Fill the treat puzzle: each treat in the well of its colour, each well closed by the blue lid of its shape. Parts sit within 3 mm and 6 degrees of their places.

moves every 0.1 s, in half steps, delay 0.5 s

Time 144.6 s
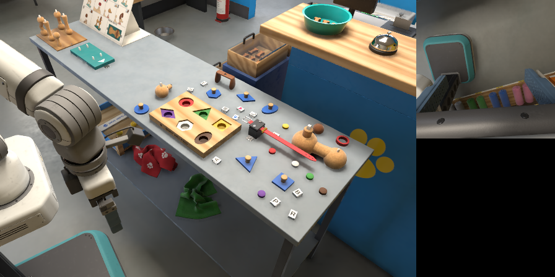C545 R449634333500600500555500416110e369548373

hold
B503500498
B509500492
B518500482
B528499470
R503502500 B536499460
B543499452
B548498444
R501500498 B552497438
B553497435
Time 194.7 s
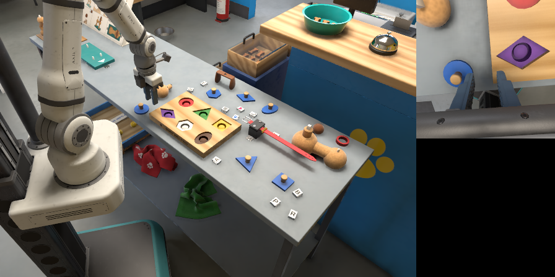C545 R439688488501600500572499431038e417554437

R498530499
R500514500
hold
R500500500
hold
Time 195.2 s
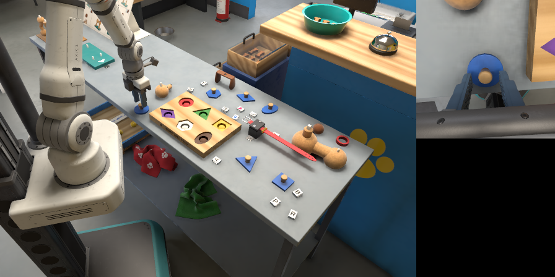C545 R430699492500600499572499430038e417559448

R500500500500500500476
hold
hold
hold
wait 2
R500498500
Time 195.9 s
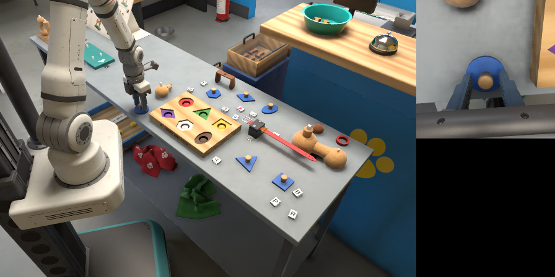C545 R430701492500600500572500431038e417560450

R500488500500500500492
R504474501
R516456500500498500500
R533444502
R561444503500498500500
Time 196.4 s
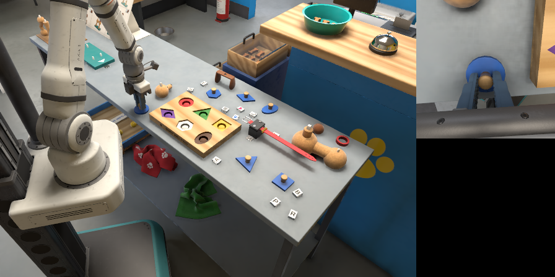C545 R430701492500600500572500431020e417560450

R584454504500498500500
R600470507500496500500
R606482510
R607494508
R604502508500498497500
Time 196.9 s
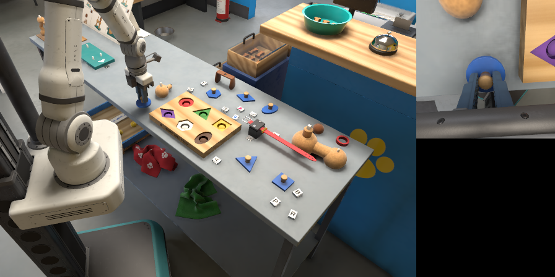C545 R437690492500600500573500432019e417555441

R590510506500496497500
R574514506
R548518502
R527518502500500500500
hold
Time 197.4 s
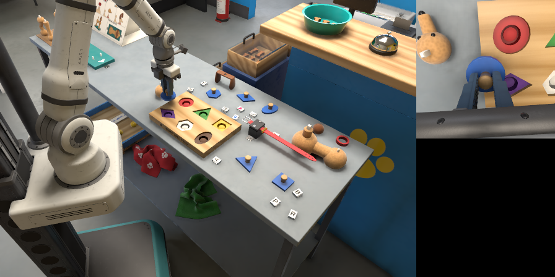C545 R463686495500600500574500433019e429558442

R502504501
hold
hold
hold
R500504500
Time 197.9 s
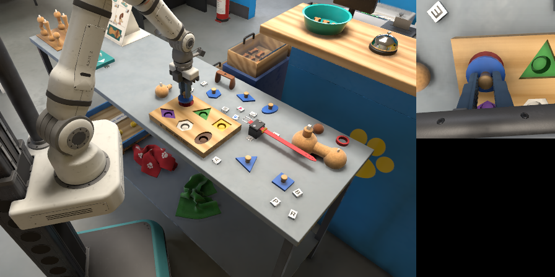C545 R475690496500600500575500434019e436563445

R500510500
R500514500
R500512500
R500508500
R500506500
R500508500
R500508500
